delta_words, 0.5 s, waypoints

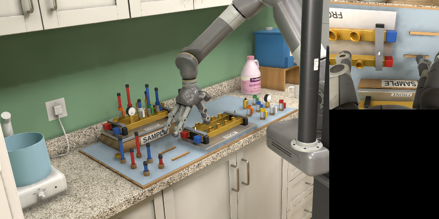R 68 528 1359, -1 100 0, -76 -1 -65, 152, tips 0 -92 176, 30 122 159, 0 90 179, -30 125 157. Camera 1502, -3 31 95, 100 9 0

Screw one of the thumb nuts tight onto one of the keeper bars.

R left 24 up 26 near 6 tipaway 1 cw 2 close 24t500516499i500503497m500483500r500500500
